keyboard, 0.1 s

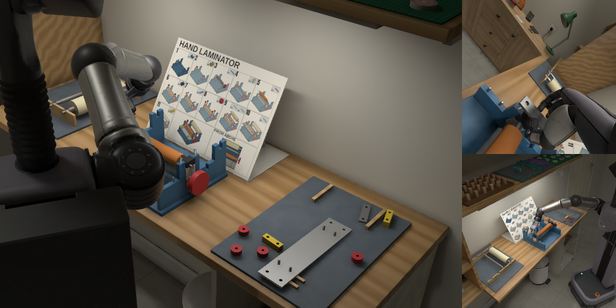R -276 783 1395, 0 100 0, -76 0 65, 8, tips 15 24 90, 15 53 91, 5 37 54, -8 31 50. Base. Camera 1779, 1 54 84, 100 -2 0

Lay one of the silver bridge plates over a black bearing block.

> f1 x8
